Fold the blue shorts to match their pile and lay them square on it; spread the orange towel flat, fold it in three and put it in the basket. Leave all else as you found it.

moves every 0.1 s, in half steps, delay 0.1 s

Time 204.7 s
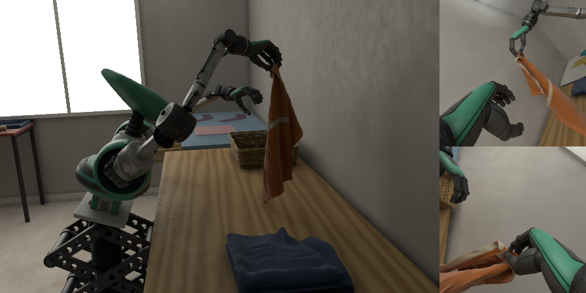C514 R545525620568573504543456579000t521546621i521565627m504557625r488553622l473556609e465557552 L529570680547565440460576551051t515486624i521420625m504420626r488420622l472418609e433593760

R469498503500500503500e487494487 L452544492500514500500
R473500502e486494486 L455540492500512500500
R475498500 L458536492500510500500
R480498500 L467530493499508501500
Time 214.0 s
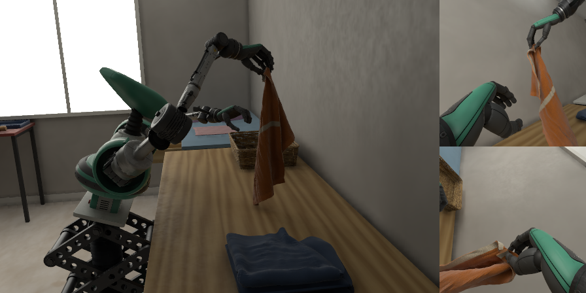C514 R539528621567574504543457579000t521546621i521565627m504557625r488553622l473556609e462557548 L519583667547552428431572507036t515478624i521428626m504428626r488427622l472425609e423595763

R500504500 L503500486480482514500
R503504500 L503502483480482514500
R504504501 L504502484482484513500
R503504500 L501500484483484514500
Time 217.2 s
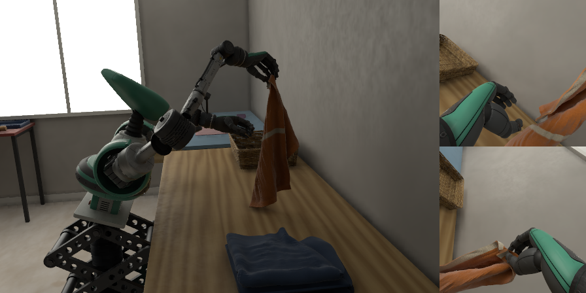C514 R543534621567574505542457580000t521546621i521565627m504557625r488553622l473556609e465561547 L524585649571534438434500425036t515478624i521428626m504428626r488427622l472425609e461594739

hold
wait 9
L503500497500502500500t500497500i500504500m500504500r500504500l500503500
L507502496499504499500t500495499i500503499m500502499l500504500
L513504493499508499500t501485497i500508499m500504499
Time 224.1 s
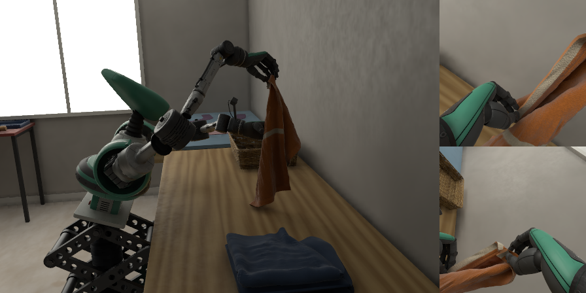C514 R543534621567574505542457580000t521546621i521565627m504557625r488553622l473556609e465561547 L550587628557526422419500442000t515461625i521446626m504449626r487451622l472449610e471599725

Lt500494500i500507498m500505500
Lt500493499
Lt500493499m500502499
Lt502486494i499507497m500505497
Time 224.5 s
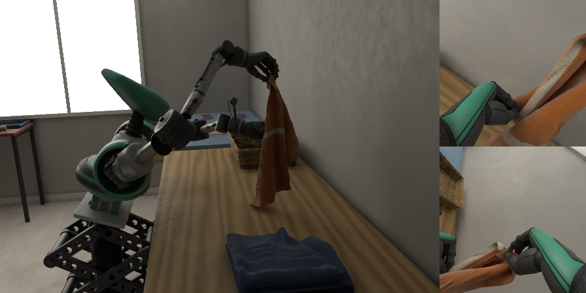C514 R543534621567574505542457580000t521546621i521565627m504557625r488553622l473556609e465561547 L550587628557526422419500441000t514459626i522450626m504452627r488453622l472451610e471599725

Lt503474488i498514494m501508495
Lt505465481i497519491m501511494
Lt505468482
hold
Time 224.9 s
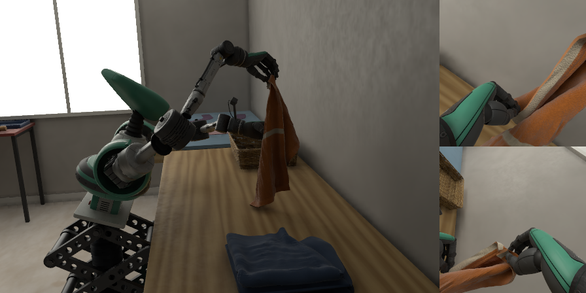C514 R543534621567574505542457580000t521546621i521565627m504557625r488553622l473556609e465561547 L550587628557526422419500441000t515453623i523450626m506452626r488453622l472451610e471599725

hold
Lt504471484
hold
hold
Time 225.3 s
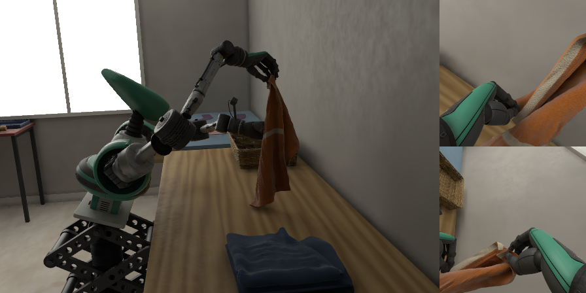C514 R543534621567574505542457580000t521546621i521565627m504557625r488553622l473556609e465561547 L550587628557526422419500441000t515453623i522449626m506452626r488453622l472451610e471599725

hold
hold
hold
hold
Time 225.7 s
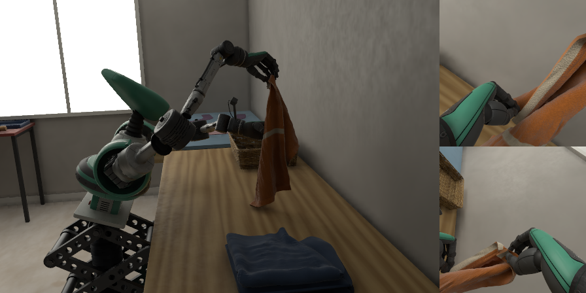C514 R543534621567574505542457580000t521546621i521565627m504557625r488553622l473556609e465561547 L550587628557526422419500441000t515453623i522449626m506452626r488453622l472451610e471599725

hold
hold
hold
hold
hold
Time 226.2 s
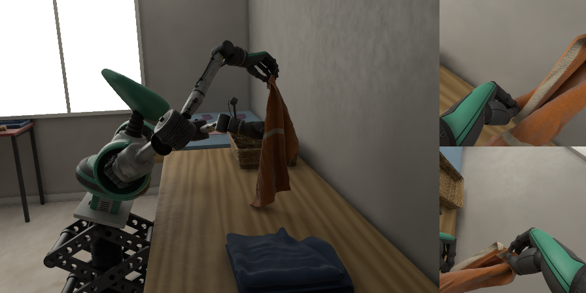C514 R543534621567574505542457580000t521546621i521565627m504557625r488553622l473556609e465561547 L550587628557526422419500441000t515453623i522449626m506452626r488453622l472451610e471599725

hold
hold
hold
hold
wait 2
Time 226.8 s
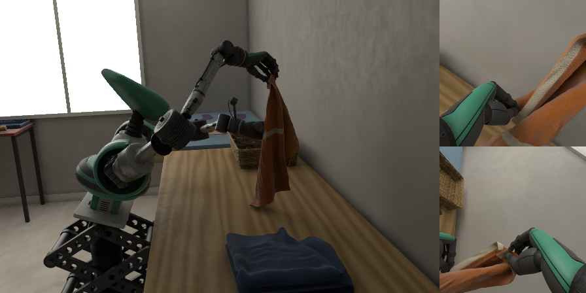C514 R543534621567574505542457580000t521546621i521565627m504557625r488553622l473556609e465561547 L550587628557526422419500441000t515453623i522449626m506452626r488453622l472451610e471599725

L493500504t504474486i497517492m499509494r500498500l500498500
L486500511t502494496i498503498m499497498r500493500l498491501
L479498519501500501500t500517501i499483500m498483500r499476501l498478501e487494524
R499500501 L473498524t500526502i501478500m499477501r499474500l500473499e483492528
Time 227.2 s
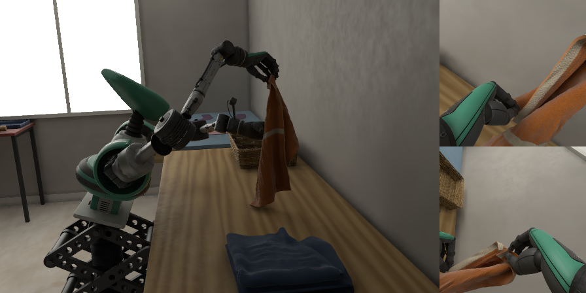C514 R543534621567574505542457580000t521546621i521565627m504557625r488553622l473556609e465561547 L548587629557526422419500441000t515454623i521447626m506449625r487448622l471445610e470599727

R499502501 L469500529i501480500m499479501r500481500
R499504501500502500500 L466502531501500501500t500516500i499489499m499487499r501491499l502492499
R499504501 L468502533i499496499l501497500
R499504504 L468502533501502501500
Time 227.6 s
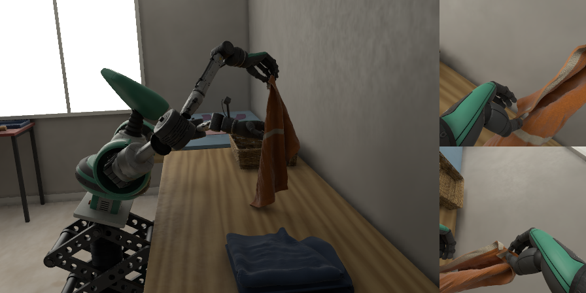C514 R543535621567574504543457579000t521546621i521565627m504557625r488553622l473556609e465561546 L541588635556527422419500441040t515480625i521425625m505425625r487424622l472422609e465599734

R499506504 L469504534501502501500i500499500
R499508504 L471502536501500501500e472496537
R497506503 L472502537503500503500
R497508503 L475502537
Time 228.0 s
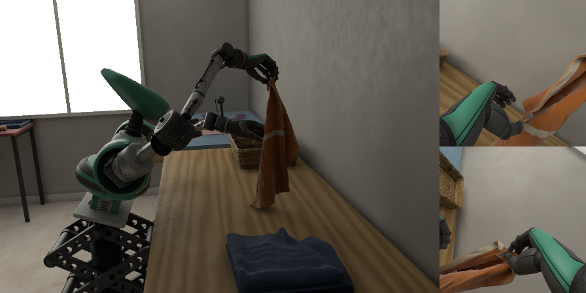C514 R543537622567574504543457579000t521546621i521565627m504557625r488553622l473556609e465562546 L535588642556528422419500442044t515482624i521424625m504424625r488423622l473421610e460599742

R497510506499500501500 L476504536504500501500
R497514511 L478506537504500501500
R497518514500500503500 L476508538504500504500
R497522514500500503500e499498499 L478508540504500504500
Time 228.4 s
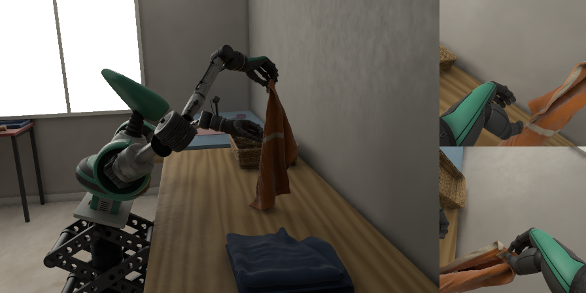C514 R543539624566575504544458579000t521546621i521565627m504557625r488553622l473556609e465563546 L530590650555531423419500442044t515482624i521424625m504424625r488423622l473421610e453600748

R497524517 L478510540
R494524520500500503500 L478512540504500501500
R495528523 L479514541506500503500e454496533
R496532524500500503500 L479514541504500504500
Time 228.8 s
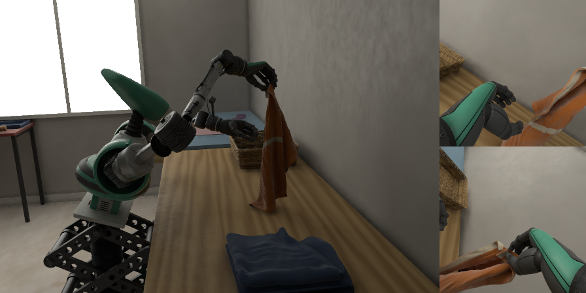C514 R542544628564576504544458579000t521546621i521565627m504557625r488553622l473556609e465563546 L525592658555535424419500442044t515482624i521424625m504424625r488423622l473421610e444600755

R495532525 L482514541504502504500
R493530527500500503500 L482514541
R495530528 L483514543503500503500
R495528528500500503500 L485516541504500504500
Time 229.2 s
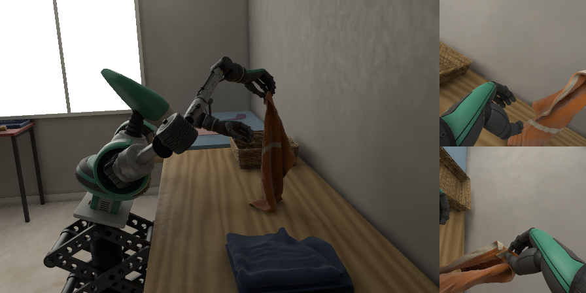C514 R541551633563577504545459579000t521546621i521565627m504557625r488553622l473556609e467564547 L522595667553538424418500442044t515482624i521424625m504424625r488423622l473421610e434600760

R493528530 L488516541506500503500
R495524531500500503500 L490514541504500501500
R495522531 L492514542503500503500
R495520531499500501500e503492514 L493514541503500503500
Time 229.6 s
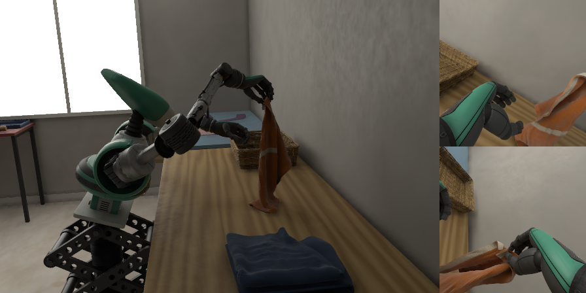C514 R540557638562578504546460579000t521546621i521565627m504557625r488553622l473556609e468565548 L520599674553541426419500442044t515482624i521424625m504424625r488423622l473421610e426600763

R493518533499500501500 L492516540
R492516534 L493516538
R493516535 L495516540
R493516538500500503500 L496516541
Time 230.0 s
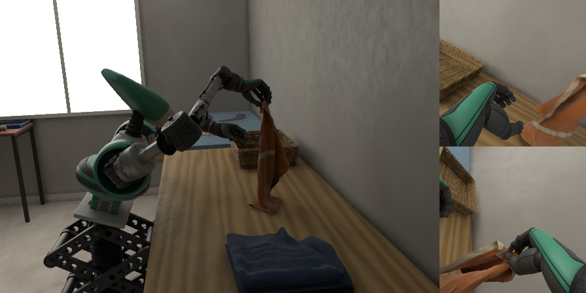C514 R539561646561579503546461580000t521546621i521565627m504557625r488553622l473556609e470563553 L518602684553542426419500442044t515482624i521424625m504424625r488423622l473421610e414600765

R492514540 L495518542
R492514542 L493516541
R490514544 L495518540
R490512547 L497518540
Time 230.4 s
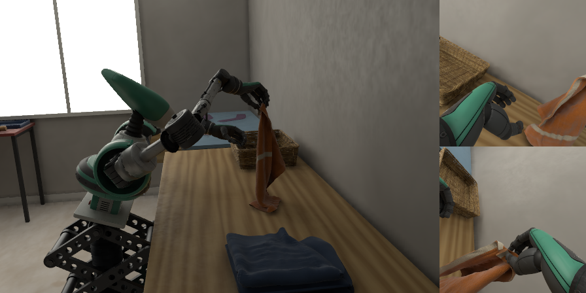C514 R537564654560580503547462579000t521546621i521565627m504557625r488553622l473556609e472563559 L517606692553542426419500442044t515482624i521424625m504424625r488423622l473421610e405599766

R490512547e506488534 L497518540
R490512547500500503500e505488535 L496518538
R492508545e505490535 L495516537
R492508542 L496516533
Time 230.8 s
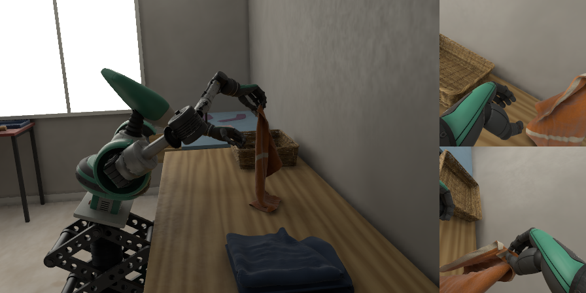C514 R535567664559581503548462579000t521546621i521565627m504557625r488553622l473556609e473561566 L516610700553542426419500442044t515482624i521424625m504424625r488423622l473421610e398598765

R493504533 L499512527
R495504523 L499510518
R497502511
R499500504
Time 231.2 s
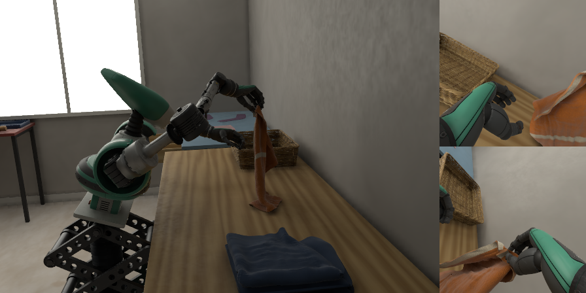C514 R534568670559581503548462579000t521546621i521565627m504557625r488553622l473556609e474560570 L516612705553542426419500442044t515482624i521424625m504424625r488423622l473421610e395597765

hold
hold
hold
hold
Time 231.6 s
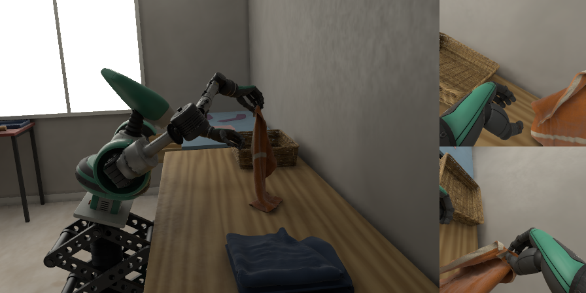C514 R534568671559581503548462579000t521546621i521565627m504557625r488553622l473556609e474560570 L516612705553542426419500442044t515482624i521424625m504424625r488423622l473421610e395597765

hold
hold
hold
hold
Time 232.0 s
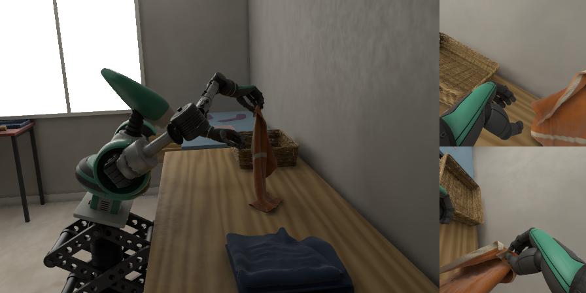C514 R534568671559581503548462579000t521546621i521565627m504557625r488553622l473556609e474560570 L516612705553542426419500442044t515482624i521424625m504424625r488423622l473421610e395597765

hold
hold
hold
hold
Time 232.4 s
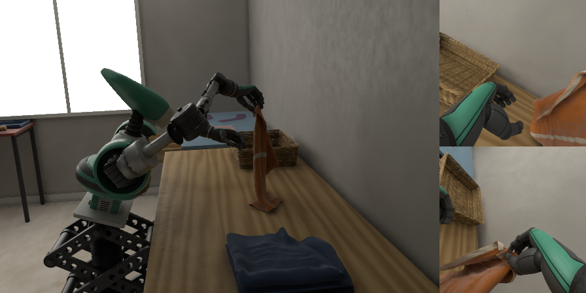C514 R534568671559581503548462579000t521546621i521565627m504557625r488553622l473556609e474560570 L516612705553542426419500442044t515482624i521424625m504424625r488423622l473421610e395597765

hold
hold
hold
hold
